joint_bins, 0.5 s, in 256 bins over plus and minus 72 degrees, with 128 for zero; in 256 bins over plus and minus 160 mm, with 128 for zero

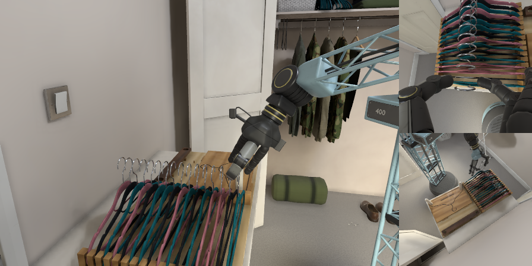R joints -60 74 -75 131 123 58 39, 695 2 208, 56 -5 -83, -47 -84 -27, 49, tips 0 -37 160, 30 124 157, 0 35 162, -30 124 157. Torso joints 635. Base. Camera 948 653 541, -23 -93 -30, -97 25 -1

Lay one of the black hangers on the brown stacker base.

128 128 128 128 128 128 128 58 128 132 127 128 128 128 128 124 128 128 128 128 128 128 128 128
